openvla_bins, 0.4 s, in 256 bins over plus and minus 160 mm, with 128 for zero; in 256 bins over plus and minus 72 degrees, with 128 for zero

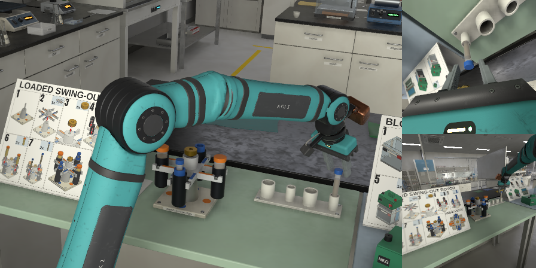R 369 92 1522, 28 73 63, -68 -31 66, 44. Camera 1570, 6 -92 -38

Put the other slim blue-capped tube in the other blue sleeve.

128 129 128 128 128 127 36
